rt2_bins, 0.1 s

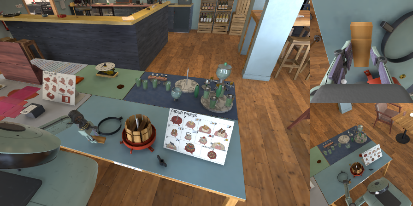R 609 165 65, 19 -14 -97, 98 0 19, 41. Base. Camera -30 -437 952, 76 19 -62, 21 -98 -4

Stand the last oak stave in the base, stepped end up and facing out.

0 129 125 131 131 118 117 187 128 128 128
